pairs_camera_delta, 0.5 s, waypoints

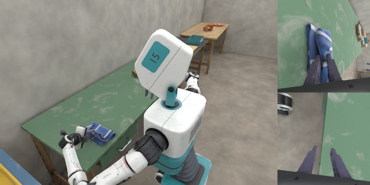R 83 29 1381, -13 79 60, -81 -43 39, 40. L -317 273 1152, 26 3 96, 25 -97 -4, 19. Base. Camera 1681, -2 -85 -52

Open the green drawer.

R: position x=+0 y=+0 z=+0 | L: position x=-2 y=-1 z=-4 rotation rx=-1.3 ry=-0.2 rz=+0.4 grip=+27 | base forward=+0 left=+0 turn_left=+0.0
